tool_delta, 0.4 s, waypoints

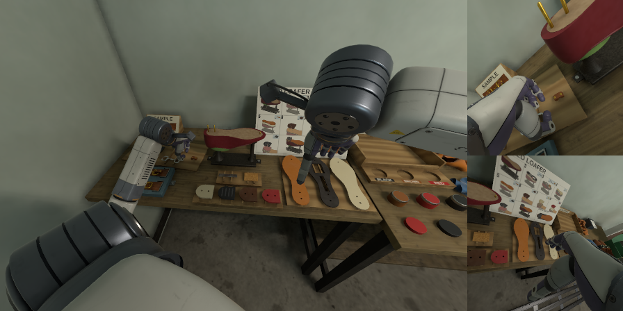R 176 269 277, 0 100 0, 61 0 79, 96, tips 15 -12 123, 21 106 124, 4 106 125, -13 107 122, -28 104 102. L -207 482 543, 0 100 0, -15 0 -99, 11, tips 18 -29 106, 18 -65 108, 6 -44 74, -10 -40 66, -21 -40 59. Base. Head 38 42. Camera 532, 0 66 75, 100 0 0

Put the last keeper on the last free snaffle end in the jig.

R500500500500500500500 L529473512500501502501t500500500i500500500m500500500r499500500l500500500 B500500500
